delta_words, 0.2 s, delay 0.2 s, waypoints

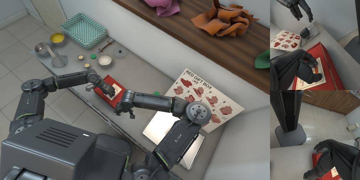R 8 776 196, 42 91 4, -90 42 -9, 70, tips 12 -2 104, 20 80 105, 5 81 105, -8 34 56, -18 33 50. L -116 881 347, 1 100 0, -91 0 41, 26, tips 13 -20 104, 18 -58 106, 3 -59 105, -10 -59 102, -23 -61 92. Base. Camera 967, 8 91 41, 100 -8 0

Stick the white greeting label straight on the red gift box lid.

R right 0 close 1t500500500i500500500m500500500r500500499l500500500 L up 20 tipaway 0 open 8t500506500i500493499m500493500r500494500l500495500 B500499501
